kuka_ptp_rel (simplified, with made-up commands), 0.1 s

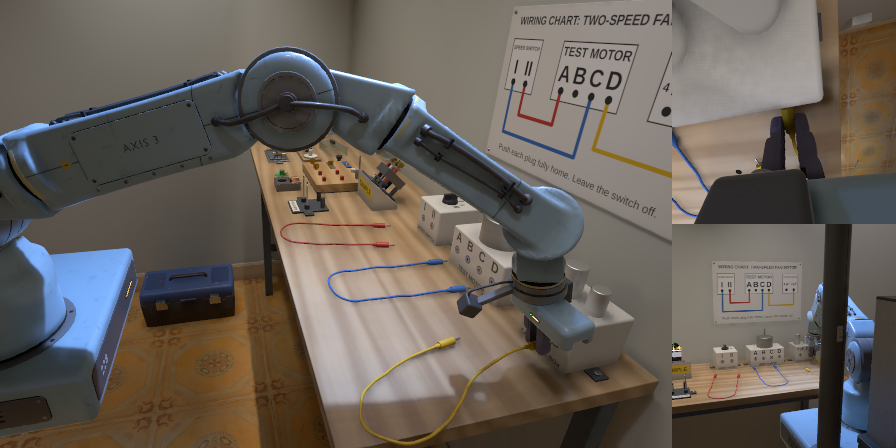R joints 11 65 -6 56 -2 53 -35, 772 -159 49, 25 0 -97, 0 -100 0, 11. Torso joints 523. Camera 365 -526 439, 25 87 -43, 97 -26 3

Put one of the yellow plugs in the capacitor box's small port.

PTP_REL {A1 -0.04, A2 0.95, A3 -0.19, A4 -2.13, A5 -0.41, A6 1.42, A7 -0.14}
GRIP(0.0)
